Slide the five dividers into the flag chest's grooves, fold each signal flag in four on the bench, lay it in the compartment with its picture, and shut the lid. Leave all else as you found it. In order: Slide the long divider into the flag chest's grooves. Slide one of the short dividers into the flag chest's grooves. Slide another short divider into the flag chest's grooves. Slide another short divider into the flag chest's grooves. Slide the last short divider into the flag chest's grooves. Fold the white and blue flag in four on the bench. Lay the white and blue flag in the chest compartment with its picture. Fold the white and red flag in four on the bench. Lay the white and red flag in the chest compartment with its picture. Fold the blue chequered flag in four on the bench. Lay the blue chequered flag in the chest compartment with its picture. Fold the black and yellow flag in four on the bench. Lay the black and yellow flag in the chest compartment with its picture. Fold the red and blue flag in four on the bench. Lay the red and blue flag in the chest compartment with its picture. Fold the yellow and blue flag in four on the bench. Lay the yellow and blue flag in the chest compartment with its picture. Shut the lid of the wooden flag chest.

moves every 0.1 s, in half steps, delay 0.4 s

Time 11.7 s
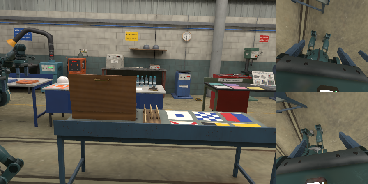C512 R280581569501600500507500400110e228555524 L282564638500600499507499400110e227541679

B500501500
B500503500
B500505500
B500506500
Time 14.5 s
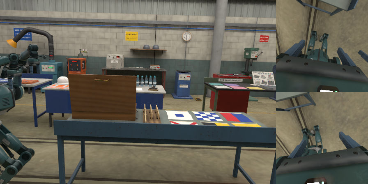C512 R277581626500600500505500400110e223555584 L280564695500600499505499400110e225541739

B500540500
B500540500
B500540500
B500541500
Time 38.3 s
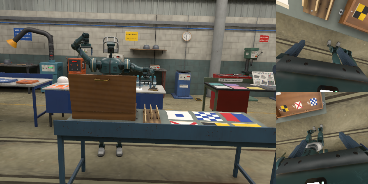C512 R353526841503600499400503495110e306501894 L523617836500600500400500493110e543576906

R525490494500530455500
R526484493502532450500
R527476491507536444500e465538521
R528466489512538435500e464542523
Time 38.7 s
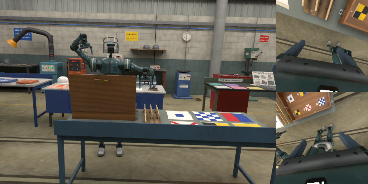C512 R356526840524597495404525509110e301504896 L523617835500600500400500493110e543576906

R525454490516538430500
R519442489524538423500
R511432487534538416500
R496424485541534411500e464568514
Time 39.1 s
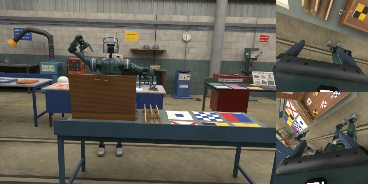C512 R363521838563576487432563537110e292514901 L523617836500600500400500493110e543576906

R482416482548530406500
R467414477557524401500
R451422472564514400500
R434430466571506395500
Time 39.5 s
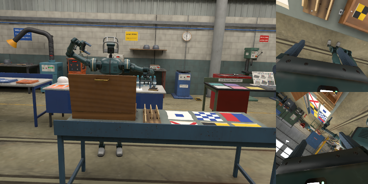C512 R365507835593531479490573567110e283528904 L523617835500600500400500493110e543576906

R422442460576496390500
R415464450580486390500
R416490439585476390500e500592473
R425516430587466389500e508594466
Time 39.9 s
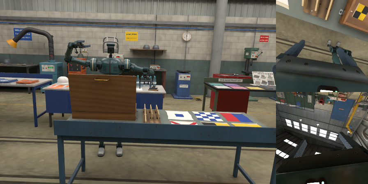C512 R357491831593480469536529589110e279541904 L523617835500600500400500493110e543576906

R445538426587458391500e516592454 Le498506499
R471566423588452396500e525590450
R504584424588444401500e532584444
R536596431590442406500e538574441
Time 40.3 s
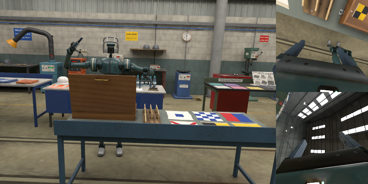C512 R337486817558437449502438579110e278566898 L523617836500600500400500493110e543576906

R567608441592442416500
R589620450593448432500
R594636459593460450500
R584654470595474470500
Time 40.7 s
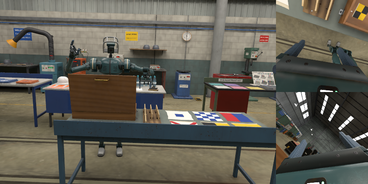C512 R336500802540443428435427522110e282580890 L523617835500600500400500493110e543577906

R567670481596486487500
R542676496590496497500
R521676512587504505500
R506670529584508510500
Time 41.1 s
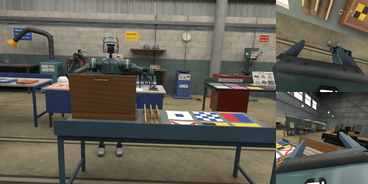C512 R355528792549481415414473456110e291591878 L523617835500600500400500493110e543577906

R494654544580510514500
R484638555574514518500
R476622564568516520500
R471604568561516521500
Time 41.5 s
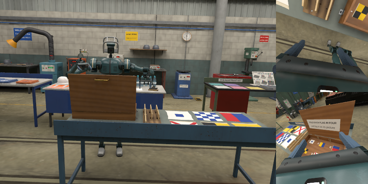C512 R363570793549544425414511450110e291589876 L523617835500600500400500493110e543577906

R468588571554516522500e496488500
R466574570549514522500e496486500
R464558565543512521500e498490499
R465546558539512521500e499494497
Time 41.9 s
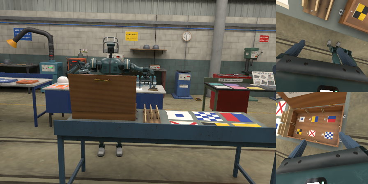C512 R359595804535579449408519466110e291588876 L523617835500600500400500493110e543577906

R470536552533512518500e499496497
R474528545527510518500
R475520537522508515500
R481514531517506511500
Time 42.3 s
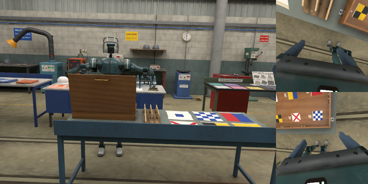C512 R352610819516596478402513483110e290586876 L523617836500600500400500493110e543577906

R485508522512504508500
R492504512508502506500
hold
hold
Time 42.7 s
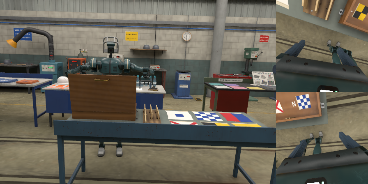C512 R346616828503600495400503491110e289585876 L523617836500600500400500493110e543577906

R500500500
B505500499
B517501497
B531503495
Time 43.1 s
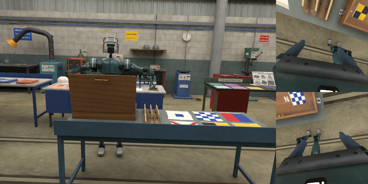C512 R344617830500600500400500493110e290585876 L523617835500600500400500493110e543577906

B544504493
B553504492
B558504491
B560504490
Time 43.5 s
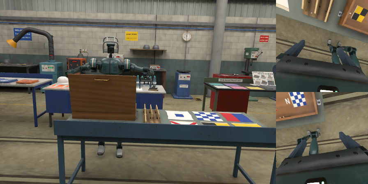C512 R344616827500600500400500493110e290585874 L523616831500600500400500494110e543577903

B559504490
B555504491
B547504493
B537503495
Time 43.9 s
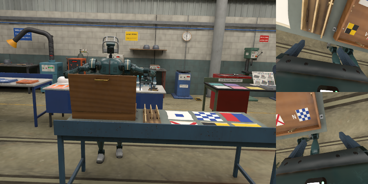C512 R345617801500600500400500496110e292585849 L524617800500600500400500497110e546577870

B524502496
B510501498
hold
hold
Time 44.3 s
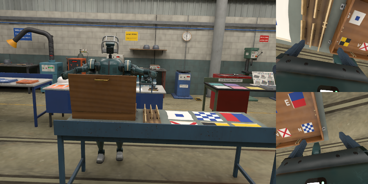C512 R345617783500600500400500498110e293585834 L524617778500600500400500499110e547577851

hold
hold
hold
hold
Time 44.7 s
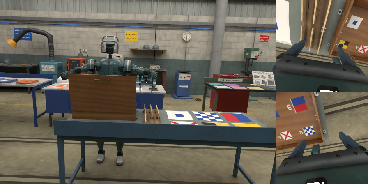C512 R345617780500600500400500499110e294585828 L524617774500600500400500499110e548577843

L499508488500500500460
L499516475500500500460
L498526463500500500460
L497534452500500500460
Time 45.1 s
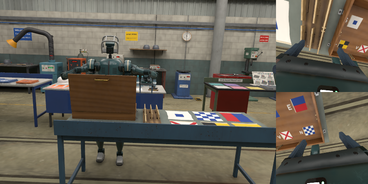C512 R345617780500600500400500499110e293585829 L524617774500600500400500499110e548577843

L497544438500500500460
L496550427498502499462
L496554422
L497556425
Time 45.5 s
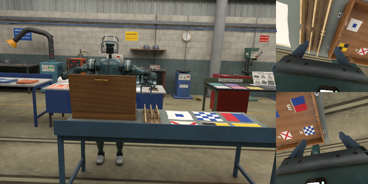C512 R345617779500600500400500499110e293585829 L524621768500600500400500499082e546581839

L498562432
L498570441
L498568459
L499562475
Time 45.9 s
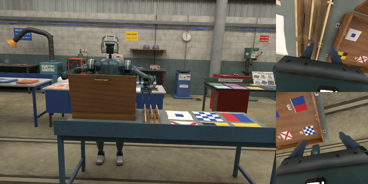C512 R345617779500600500400500499110e293585829 L524634751499600500400499500042e535590824

L502548487
L502534492
L500518496
hold
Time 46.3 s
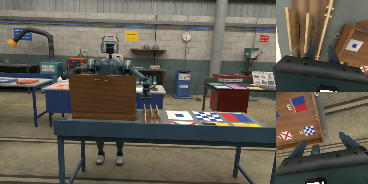C512 R345617779500600500400500499110e293585829 L523647742500600500400500500040e529593817

hold
hold
L500512500
L501526503
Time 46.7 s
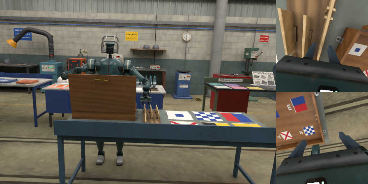C512 R345617779500600500400500499110e293585829 L523653740500600500400500500040e526595815

L500540504503500499500
L498548504
L498544504
L501532503
L502516501
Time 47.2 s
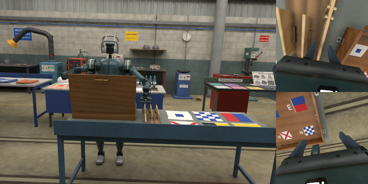C512 R345617779500600500400500499110e293585829 L524656740500600500400500500040e525596815

hold
hold
L500498500500500500460
hold
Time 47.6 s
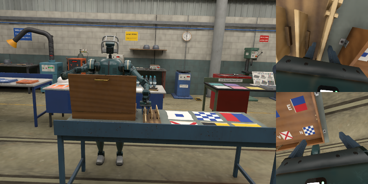C512 R345617779500600500400500499110e293585829 L523665741500600501400500500040e523599815

hold
L500500500
hold
hold
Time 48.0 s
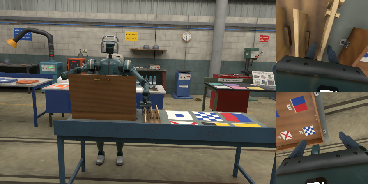C512 R345617779500600500400500499110e293585829 L523665741500600501400500500032e523599815

hold
hold
hold
hold
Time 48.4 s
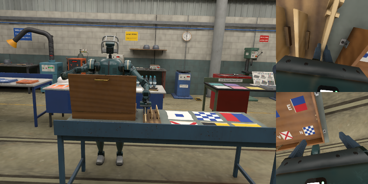C512 R345617779500600500400500499110e293585829 L524665741500600501400500500009e523599815

L500488500
L500474500
L500454500
L500438500
L500424500497500501500
L497418501
L491430509500494500500e520476505
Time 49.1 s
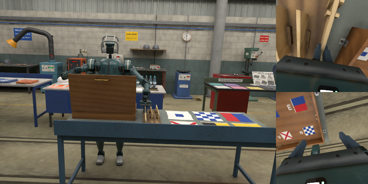C512 R345617779500600500400500499110e293585829 L524662741500600501400500500009e523599815

L484448514500484500500
L480472517500476500500
L480486517500472500500
L480492519501472503500
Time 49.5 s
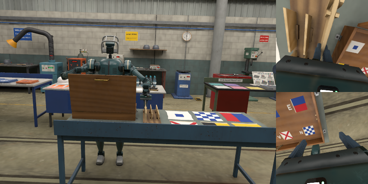C512 R345617779500600500400500499110e293585829 L523644742500600500400500498009e528593817

L477494520501470503500
L476496522500470500500
L476496522500470500500
L477496524502470501500
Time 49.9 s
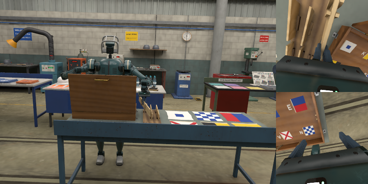C512 R345617779500600500400500499110e293585829 L518640746500600499403500477009e530594819

L475496524502470501500
L474496521500470500500
L474496521499470502500
L476496522499470502500
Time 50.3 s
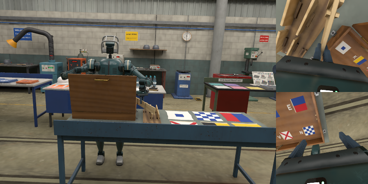C512 R345617779500600500400500499110e293585829 L514639750500600500409500458009e531595821

L476496522500470500500
L472496520502470501500
L471496519502470501500e505498504
L472496517500470500500e510490503
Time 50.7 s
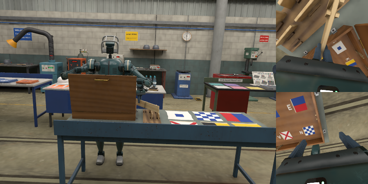C512 R345617779500600500400500499110e293585829 L507638755500600499424500435009e531598825

L472494517499470502500e505496503
L469496518501470503500e502498501
L467496517502470501500e501496498
L461496516500472500500e496500494
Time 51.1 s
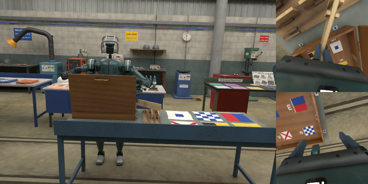C512 R345617779500600500400500499110e293585829 L502638758501600500439500421009e531599825

L449498517500474500500e492500489
L434498517500478500500e485500480
L420498514499480502500e480496468
L413498509501484503500e473494460
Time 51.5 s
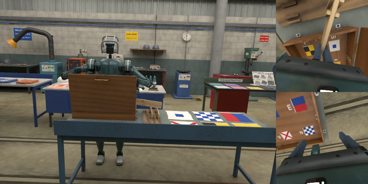C512 R345617779500600500400500499110e293585829 L495637762500600500459500409009e532598826

L411498505501486503500e462498455
L410500503500486500500e457498452
L410502503500486500500e452500452
L411500501499484502500e445506458
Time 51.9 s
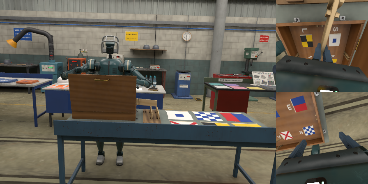C512 R345617779500600500400500499110e294585829 L480637765501600499476499403009e529598821

L412500502501484503500
L410500503501484503500
L410504503500484500500
L412510502500490500500
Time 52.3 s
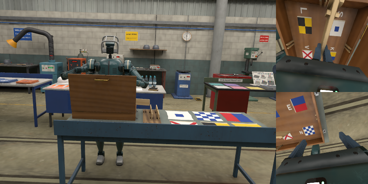C512 R345617779500600500400500499110e294585828 L460638765501600500487500401009e519598811

L416516504499496502500
L426520502
L441520502
L457516501
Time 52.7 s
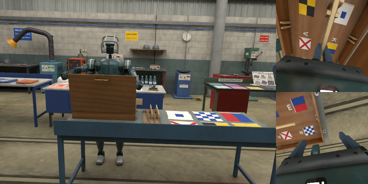C512 R345617779500600500400500499110e294585828 L441639765501600500499500400009e504602803

L469512500
L484504501
L495500502
hold
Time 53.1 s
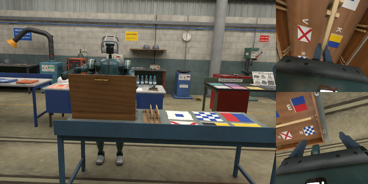C512 R345617779500600500400500499110e294585828 L426643765500600500500500400009e491604800

hold
L503502504e505496498
L505506504
L506508505
L505508507
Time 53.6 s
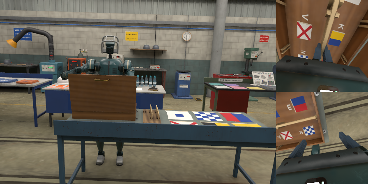C512 R345617779500600500400500499110e294585828 L423644765500600500500500400009e488605799

hold
L501500503
hold
hold
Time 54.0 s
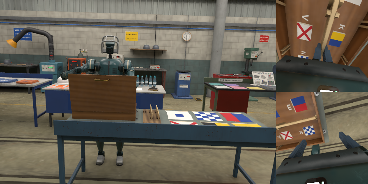C512 R345617779500600500400500499110e293585829 L424646766500600500500500400009e489605800

hold
L500502500
L500508500
L500510500
L500510500
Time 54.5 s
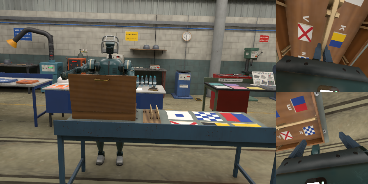C512 R345617779500600500400500499110e293585829 L424646767500600500500500400009e489606800

L500510500
L500510500
L500508500
L500508500
